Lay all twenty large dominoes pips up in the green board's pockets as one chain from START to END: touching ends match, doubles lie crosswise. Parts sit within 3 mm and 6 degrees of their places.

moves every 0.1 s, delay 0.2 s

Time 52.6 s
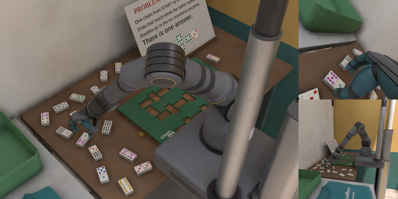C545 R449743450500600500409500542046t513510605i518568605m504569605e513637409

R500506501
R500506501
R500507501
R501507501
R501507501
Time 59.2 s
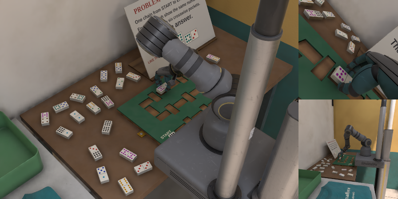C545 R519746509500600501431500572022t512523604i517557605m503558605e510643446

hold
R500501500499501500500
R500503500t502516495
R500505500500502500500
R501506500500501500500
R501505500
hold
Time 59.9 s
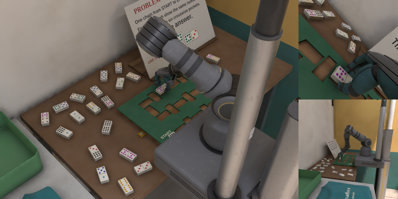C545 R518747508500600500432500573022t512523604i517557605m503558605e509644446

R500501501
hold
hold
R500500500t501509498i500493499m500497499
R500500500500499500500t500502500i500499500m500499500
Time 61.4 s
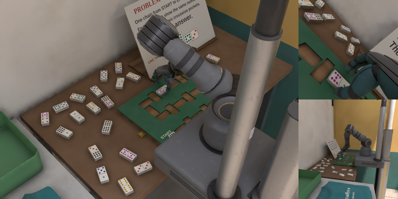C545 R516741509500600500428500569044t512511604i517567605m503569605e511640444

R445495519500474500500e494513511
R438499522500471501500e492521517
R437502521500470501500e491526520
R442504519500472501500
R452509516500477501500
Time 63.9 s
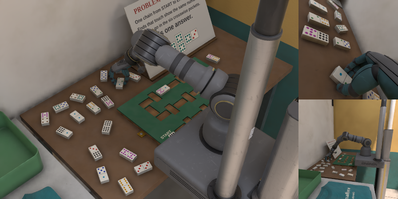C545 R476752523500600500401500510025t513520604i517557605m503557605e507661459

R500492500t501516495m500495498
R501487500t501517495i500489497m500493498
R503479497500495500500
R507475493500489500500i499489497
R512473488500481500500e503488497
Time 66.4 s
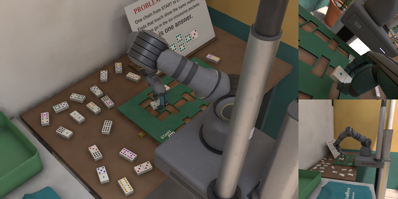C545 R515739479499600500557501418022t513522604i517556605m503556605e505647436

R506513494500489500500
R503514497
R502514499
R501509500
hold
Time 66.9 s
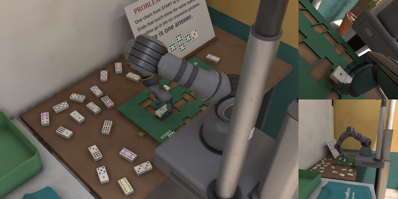C545 R518744476500600500569500428022t512522604i517556605m503556605e503648433

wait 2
R501500501
R501501501
R501503501500501500500
R501504501
R501506501
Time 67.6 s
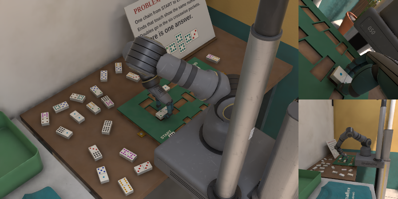C545 R518746476500600500569500428022t512522604i517556605m503556605e503649433

R501506501
hold
hold
hold
hold
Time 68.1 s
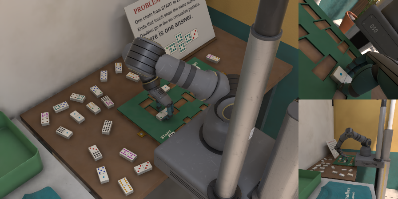C545 R518748477500600500569500427022t512522604i517556605m503556605e502650434

Rt501516496i500490497m501494498
Rt500508498i500495499m500497499
R500500501500499500500t500499500i500501500m499500500
Rm500501500
R500499500t500499500i500502500m500502500
R501498500t500499500i500502500m500503500
R501496500t500497500i500504500m500504500
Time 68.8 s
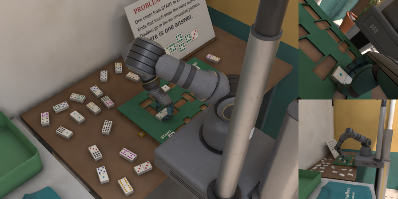C545 R518748477500600500569500428025t512519604i517557605m503558605e502650434

R501492501t500491500i500509500m500509500
R499487501i500509500m500509500e502495494
R492480501500505500500
R482477500500510500500t501497500i500503500
R467481500500519500500
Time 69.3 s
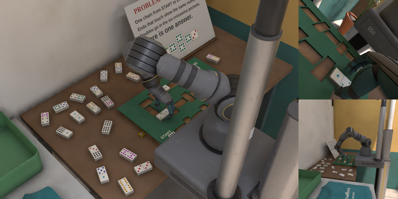C545 R518744477500600500569500427043t512511604i517567605m503568605e503649433

R455489500500526500500
R443496500499533500500
R434499500499537500500
R430500499499540501500
R428500499500541501500
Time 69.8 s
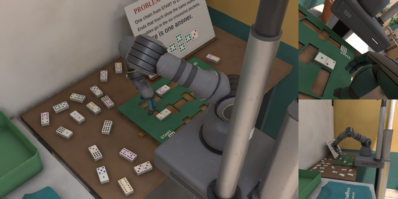C545 R498739476501600500535500406046t513510604i517568605m503569605e503650436

R428500499500542501500
R428500499500542501500
R428500500500542501500
R428500500500542502500
R427500500500542502500
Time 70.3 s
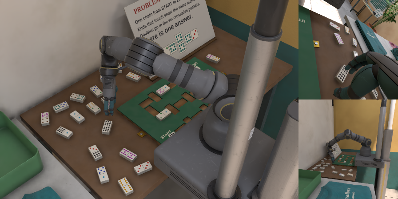C545 R466739476501600501474501403046t513510604i517568605m503569605e502656441

R427499499500542502500
R427500499500542501500
R428500499500542501500
R432502499500539502500
R439504500501536502500
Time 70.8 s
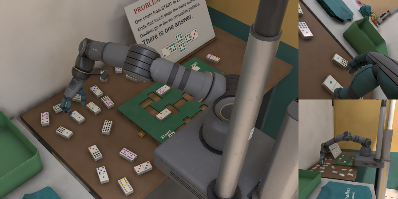C545 R434739475502600500423501437046t513510604i517568605m503569605e499662440

R449509500501530502500
R460514500501524502500
R472517500500516502500
R483516501500510501500
R492511502500506501500
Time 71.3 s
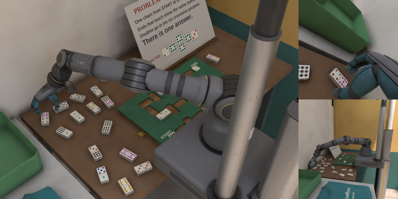C545 R413743475501600500403501474046t513510604i517568605m503569605e497673440

hold
hold
hold
hold
hold
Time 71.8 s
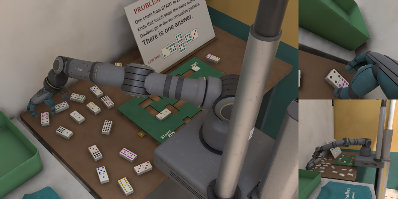C545 R411746475500600500402500479046t513510604i517568605m503569605e497676441

hold
R501499501
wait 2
R501507501500499500500t500506500i500494500m501494500
R500515501t500512500i500489500m501489500
R500517501500499500500t500512500i500488500m500488500
R501513501t500503500i500499500m500499500
R501506501t500508498i500495499m500498499
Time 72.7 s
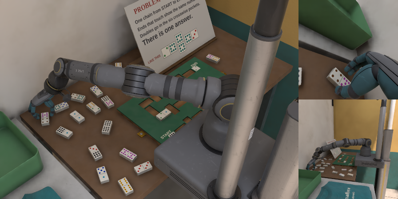C545 R411750475500600500402500478028t513519604i517559605m504560605e498679442

Rt501514496i500491497m500496498
Rt501517495i500488497m500494498
hold
Rm500495499
hold
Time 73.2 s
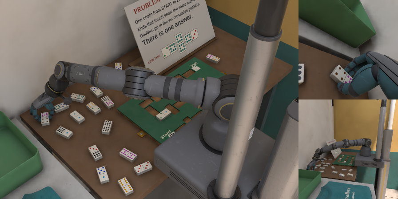C545 R411752475500600500402500478022t513523604i518557605m503558605e498680443

R501498500
R501497500t502515496
R501492500
R502486501
R509479504500501500500
R519474507500503500500
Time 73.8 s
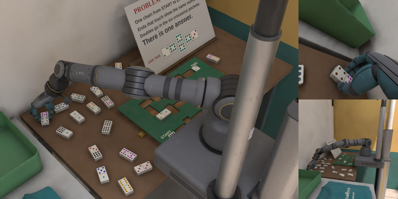C545 R411749475500600500402500478022t513523604i518557605m503558605e497678442

R534473510500506500500
R547474514500509500500e505450473
R561482517500512500500
R570491520500515499500
R575498521500519499500
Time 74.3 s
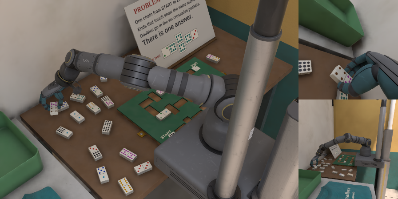C545 R426739480499600500401499488022t513523604i518557605m503558605e499660432

R576500522500522499500
R576500522500526499500e515471490
R575500522499530499500e514475490
R574500521499535499500e513479489
R571500521500538499500e512481490
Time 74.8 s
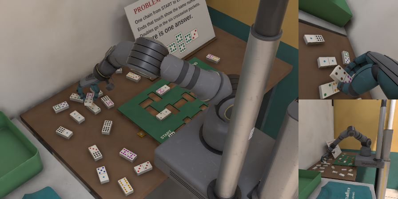C545 R458738489499600500403499522022t513523604i518557605m503558605e505644427

R567500520500541498500e511485490
R562500519500542499500e509488491
R557500517500542499500e508491492
R552500516500542499500e507492494
R548500515500542499500
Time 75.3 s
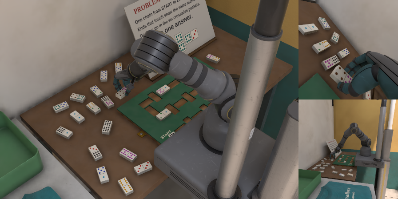C545 R486738497499600500432499574022t513523604i518557605m503558605e510638423

R545500514500542499500
R544500513500542499500
R542500513500542500500
R540499513500542500500
R538499512500542500500
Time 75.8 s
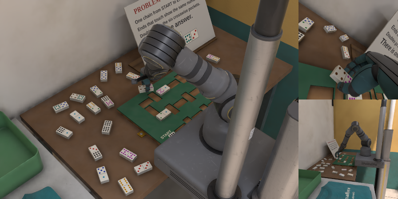C545 R506739502500600500489500599022t513523604i518557605m503558605e514633425

R536499512500541499500
R535500511500541499500
R534500511500541499500
R534500510500542499500e503502525
R533500510500541500500
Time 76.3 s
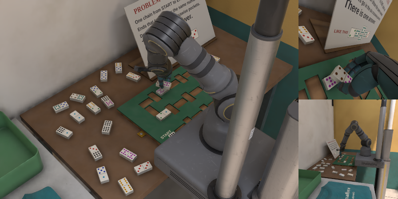C545 R522739507500600500549500587022t513523604i518557605m503558605e517631434

R533500510500541500500
R532500510500541500500
R531499510500541499500
R531499509500541499500
R530499509500541500500
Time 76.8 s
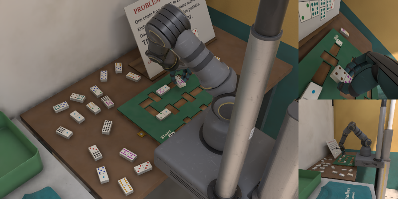C545 R536739511500600500591500541022t513523604i518557605m503558605e517634445

R530500509500541500500
R530500509500541500500
R530500509499541500500
R529500509499540500500
R527500509500538500500
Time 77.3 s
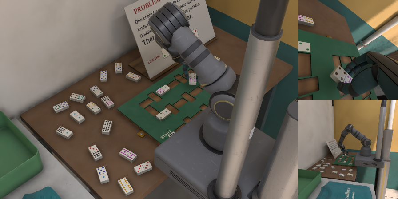C545 R549738515500600500598500479022t513523604i518557605m503558605e519641459

R525500508500534500500
R521503506500528500500
R517506505500522500500
R511510503500515500500
R507513502500509500500
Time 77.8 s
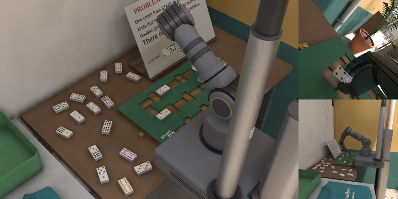C545 R560740518500600500576500435022t513523604i518557605m503558605e524648471

R503514501500505501500
R501514500
R500509500
hold
hold
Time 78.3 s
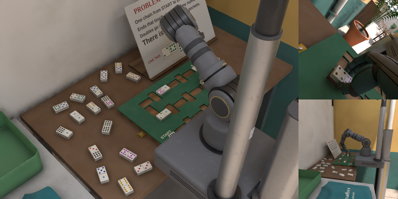C545 R561745519500600499569500428022t513523604i518557605m503558605e526652474

hold
R500500500
R500502500
R499504500
R499505501500501499500t501514496m501494498
R500506501
R500505500
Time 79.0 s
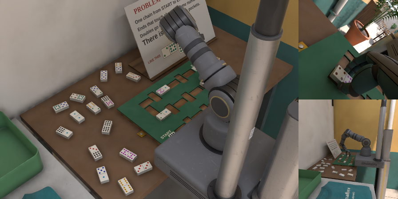C545 R561746519500600500570500428022t513523604i518557605m503558605e526653475

hold
hold
hold
hold
hold
hold
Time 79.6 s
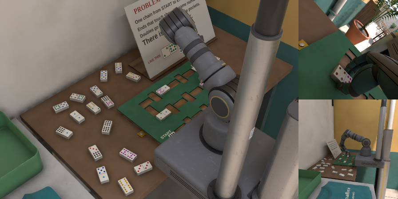C545 R561748519500600500569499428022t513523604i518557605m504558605e526654475

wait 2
R500500500
R500498500500499501500
R500497500500498501500
R499497499
Rt502515496i499490497
R500502500
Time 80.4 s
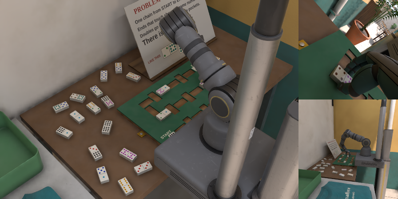C545 R561747519500600500570500429022t513523604i518557605m504558605e526653475

R500503500
R500503500
hold
R500501500
hold
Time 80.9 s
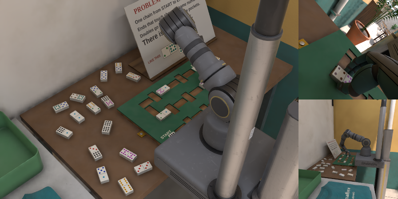C545 R561748518500600500570500429022t513523604i517557605m504557605e525654475

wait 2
R500498501
R500496501500501500500
R500496502
hold
R501501501
R501504500
R500505500
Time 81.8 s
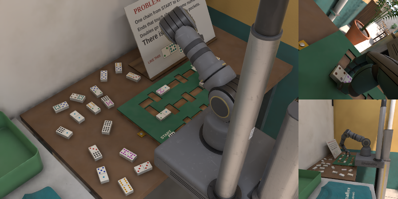C545 R561747519500600500570500428022t513523604i517557605m504558605e526654475

R500503500
R500500500
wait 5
Rt501514496i500491498m499496498
R500499501500499500500t500506498i500496499m500498499
Rt500499500i500501500m501500500
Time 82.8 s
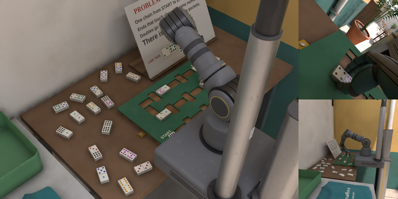C545 R561748519500600500570500428022t513523604i517557605m504558605e526654475

Rt500499500m501501500
R500498500t500498500i500501500m500502500
R500497500t500498500i500502500m500502500
R500492500t500496500i500504500m500504500
R499487500500499500500t500491500i500509500m500509500
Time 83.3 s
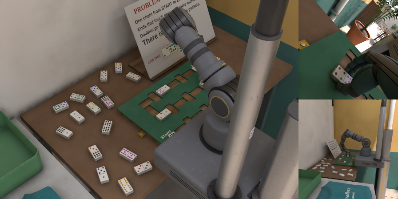C545 R561747519500600500570500429027t513520604i517559605m504560605e526654475

R491480498500496500500t500491500m499508500
R481476496500492500500
R467481492500486499500
R455488489500481499500
R442496486500476500500
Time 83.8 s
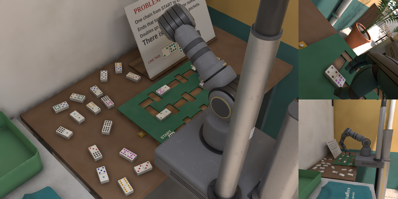C545 R556740518500600500576500435045t513511604i517568605m504568605e523648469

R433499485500473500500
R428500484500471500500
R428500483500470500500
R428500483499469500500
R428500483499469500500
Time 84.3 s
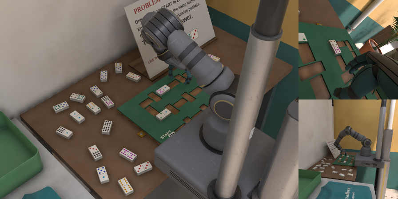C545 R527739511500600500596500470045t513510604i517568605m504569605e513644455

R427500483500470500500
R428500483500470501500
R428500483500470501500
R429500484500470501500
R433502484500472500500
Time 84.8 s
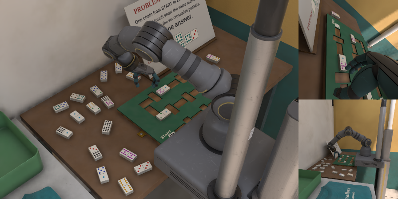C545 R495739503500600500599500517045t513510604i517568605m504569605e506647443

R439504486500475500500
R450509489500479500500
R461514491500483501500
R474517494500488501500
R484516496500493501500
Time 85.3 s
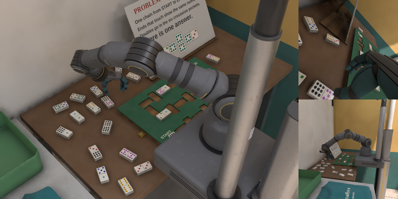C545 R470741497501600500586499551045t513510604i517568605m504569605e501656439

R492511499
hold
hold
hold
hold
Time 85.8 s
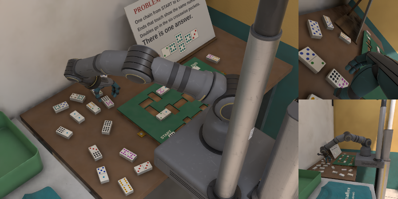C545 R465746496500600500583500556045t513510604i517568605m504569605e500660438

hold
R501499501
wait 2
R501507501500499500500t500506500i500494500m500495500
R501514501t500512500i500489500m500489500
R501517501t499512500i500488500m500489500
R501513500t500501500i501500500m500501500
Rt500506499i500497499m500499500
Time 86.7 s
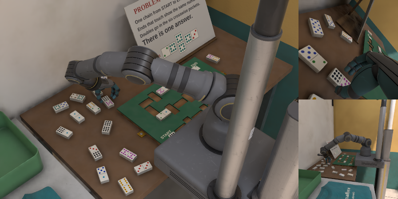C545 R466750496500600500582500557027t513519604i517559605m504560605e499662439

R501503500t501512497i500493498m500497499
Rt501517496i499488498m500493499
hold
Rt501515496i500489497m500495499
Ri500488497m500495499
R501499501
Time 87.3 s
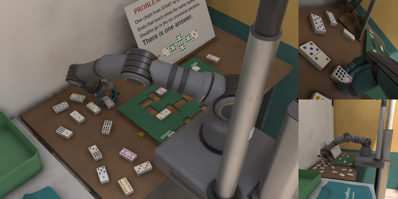C545 R466751496500600500582500557022t513523604i517557605m503559605e499663439

R501497501i499489497
R501492501
R501486501500499500500
R505480502500495500500
R510475504500490500500
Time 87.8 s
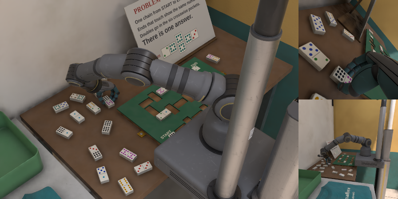C545 R466750496500600500582500557022t512523604i517557605m503558605e499661439

R518473506500482500500
R525474509500475500500
R533482510500468500500
R538491512500463500500
R542498512500461500500
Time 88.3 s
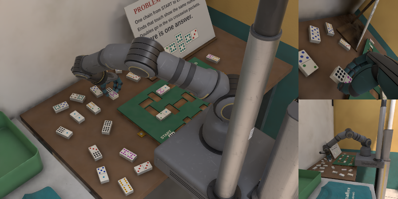C545 R472740499500600500566500575022t512523604i517557605m503558605e505645433

R543500512500460499500
R545500512500460499500
R547500512500460500500
R551501511500460500500
R555501510499460500500
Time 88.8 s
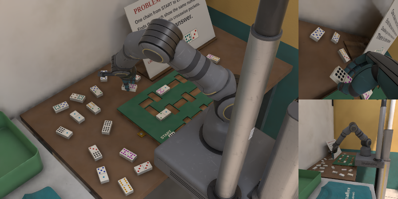C545 R490738504501600500513499599022t512523604i517557605m503558605e514633430

R562500509499461500500e488514508
R567499509499463501500
R572499506500467501500
R573499504500472501500
R570499502500479501500e509514555
